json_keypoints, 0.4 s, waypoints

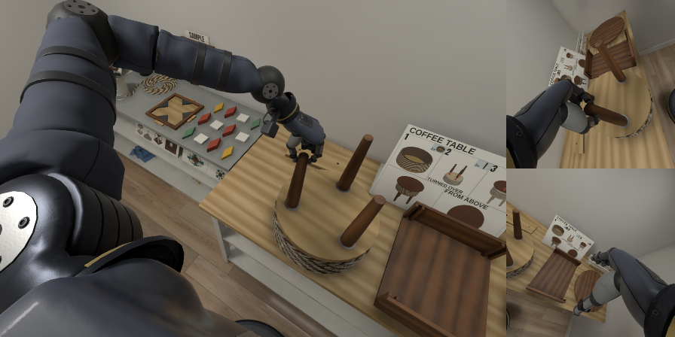R 442 -303 1451, 0 0 -100, 100 0 0, 96, tips 15 -12 123, 21 106 124, 4 106 125, -13 107 122, -28 104 102. L 511 188 1170, 1 1 -100, -47 88 0, 10, tips 17 -30 124, 16 -66 125, 6 -45 63, -10 -42 56, -22 -42 51. Base. Head 37 52. Camera 110 46 1642, 49 37 -78, 60 -80 0
{"right": {"points": [442.0, -303.0, 1570.9, 384.0, -303.0, 1450.9, 500.0, -303.0, 1450.9], "thumb": [14.9, -12.1, 123.1], "index": [21.1, 105.6, 124.2], "middle": [4.0, 106.3, 125.3], "ring": [-12.5, 106.7, 121.6], "little": [-28.1, 104.4, 102.2]}, "left": {"points": [509.9, 187.1, 1290.2, 503.6, 201.2, 1170.2, 517.8, 174.8, 1170.1], "thumb": [16.9, -30.3, 123.8], "index": [16.0, -65.5, 124.9], "middle": [6.4, -45.0, 62.7], "ring": [-10.2, -42.2, 56.0], "little": [-21.8, -41.6, 50.9]}, "base": [0.0, 0.0, 0.000], "head": [0.648, 0.901]}

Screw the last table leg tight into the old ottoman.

{"right": {"points": [442.3, -303.1, 1570.8, 384.2, -303.0, 1450.8, 500.2, -303.1, 1450.7], "thumb": [14.9, -12.0, 123.1]}, "left": {"points": [511.1, 188.1, 1290.0, 513.5, 198.3, 1170.0, 510.3, 178.6, 1169.9], "thumb": [18.3, -62.3, 109.8], "index": [20.6, -34.7, 111.6], "middle": [6.4, -44.5, 62.7], "ring": [-10.6, -42.5, 55.6], "little": [-21.2, -40.8, 51.4]}, "base": [0.1, 0.0, 0.000], "head": [0.647, 0.901]}
